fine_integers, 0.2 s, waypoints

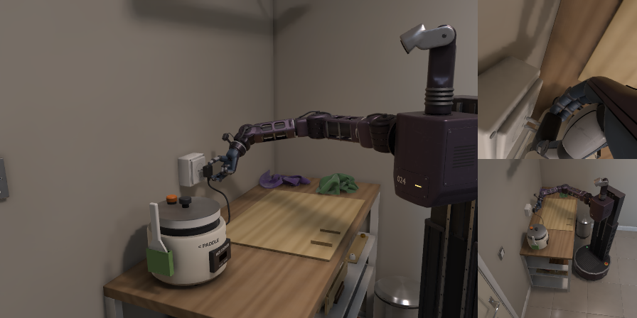R 513 -538 231, 91 41 -3, -4 0 -100, 34, tips 13 16 104, 19 63 105, 4 63 106, -9 36 47, -18 35 43. Base. Camera 849 825 588, -30 -93 -22, -95 31 -3
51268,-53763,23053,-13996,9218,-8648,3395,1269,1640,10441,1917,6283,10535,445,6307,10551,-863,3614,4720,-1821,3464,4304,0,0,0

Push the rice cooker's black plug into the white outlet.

52030,-54646,23053,-13940,9257,-8730,1939,1643,4928,9238,1867,4577,10123,419,4602,9970,-880,3563,4838,-1763,3386,4374,2,-30,5
